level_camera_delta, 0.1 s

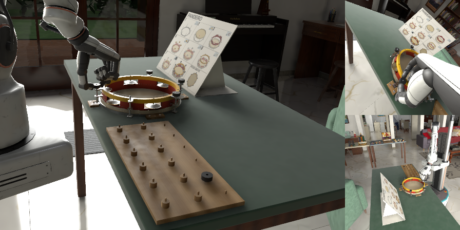R -228 370 1089, 1 100 0, 64 0 77, 10, tips 25 43 155, 25 87 157, 9 61 105, -14 57 93, -31 55 85. Base. Camera 426, 2 38 92, 100 -6 0

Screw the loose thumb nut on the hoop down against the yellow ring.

R500501500500500500490t500506497i500497497m500500496r499500497l501500497 B500500500
